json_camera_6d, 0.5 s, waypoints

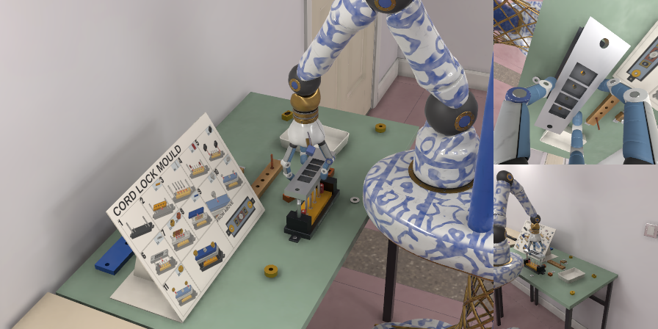R 149 13 1841, 7 82 57, -89 -21 41, 70, tips 0 -41 149, 35 24 147, -37 25 147. Base. Camera 1209, -5 -82 -57
{"arm": {"position": [0.149, 0.013, 1.841], "rotation": [-0.455, 0.532, -0.714, -0.888, -0.207, 0.412], "gripper": 0.070, "thumb": [0.000, -0.041, 0.149], "index": [0.035, 0.024, 0.147], "middle": [-0.037, 0.025, 0.147]}, "base": [0.000, 0.000, 0.000]}

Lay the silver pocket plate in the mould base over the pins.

{"arm": {"position": [0.153, 0.020, 1.844], "rotation": [-0.455, 0.530, -0.716, -0.887, -0.200, 0.416], "gripper": 0.055, "thumb": [0.000, -0.019, 0.145], "index": [0.026, 0.011, 0.144], "middle": [-0.028, 0.010, 0.144]}, "base": [0.000, 0.000, 0.000]}
